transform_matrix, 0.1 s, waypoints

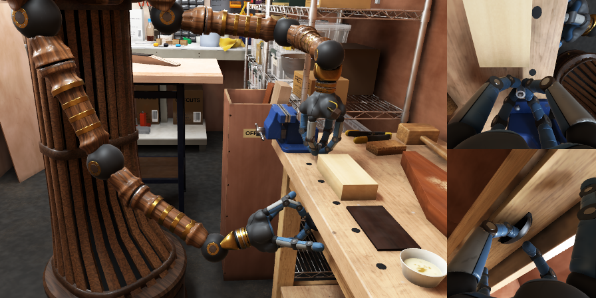R 799 127 772, 66 66 35, -25 -24 94, 15, tips 0 -19 171, 140 0 163, 0 16 159, -140 0 163. L 734 268 921, 0 0 -100, 0 -100 0, 11, tips 0 13 178, 15 0 178, 0 -17 179, -15 0 178. Camera 1216 -749 1334, -60 71 -36, 76 65 3
right matrix: -0.705 -0.251 0.663 0.799 0.709 -0.242 0.663 0.127 -0.006 0.937 0.349 0.772; gripper: 0.015; thumb: 0.000 -0.019 0.171; index: 0.140 0.000 0.163; middle: 0.000 0.016 0.159; ring: -0.140 0.000 0.163
left matrix: 1.000 -0.001 -0.001 0.734 -0.001 -1.000 -0.002 0.268 -0.001 0.002 -1.000 0.921; gripper: 0.011; thumb: 0.000 0.013 0.178; index: 0.015 0.000 0.178; middle: 0.000 -0.017 0.179; ring: -0.015 0.000 0.178

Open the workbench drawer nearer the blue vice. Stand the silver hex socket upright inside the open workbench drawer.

right matrix: -0.706 -0.238 0.668 0.778 0.709 -0.237 0.665 0.104 0.000 0.942 0.336 0.768; gripper: 0.000; thumb: 0.000 -0.002 0.158; index: 0.134 0.000 0.167; middle: 0.000 0.014 0.158; ring: -0.134 0.000 0.167
left matrix: 1.000 0.000 -0.001 0.732 0.000 -1.000 -0.001 0.261 -0.001 0.001 -1.000 0.949; gripper: 0.000; thumb: 0.000 -0.010 0.163; index: -0.017 0.000 0.155; middle: 0.000 0.017 0.154; ring: 0.017 0.000 0.155
